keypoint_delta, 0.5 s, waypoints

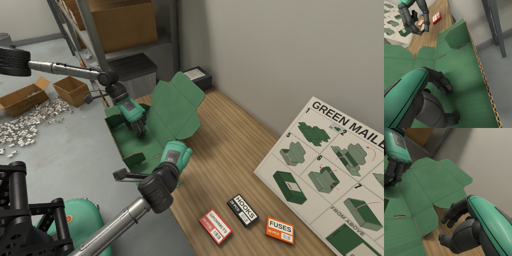R -46 516 371, 10 89 45, 22 -46 86, 16, tips 15 30 124, 24 61 125, 6 61 125, -10 40 66, -21 39 59. L -225 576 543, 0 100 1, -76 0 64, 42, tips 16 -18 124, 24 -75 125, 6 -76 125, -10 -40 66, -21 -39 60. Base. Camera 1394, 1 72 70, 100 -1 0

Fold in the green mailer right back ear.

R538565495513450581503453547t500507500i500490500m500490500r500500500l500500500 L499515501498499500491502505t498499501i500498501m500501501r500500500l500500500 B500500500
